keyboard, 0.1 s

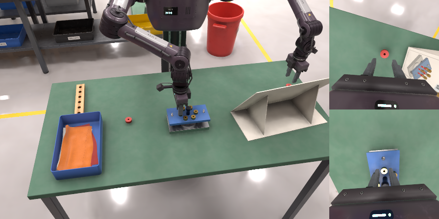R 56 908 884, 0 100 0, -15 0 99, 26. L 657 937 1145, 0 100 0, 31 0 -95, 46. Base. Camera 1872, -1 72 70, 100 1 0

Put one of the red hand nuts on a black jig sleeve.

R> a4 r7 w1 q3
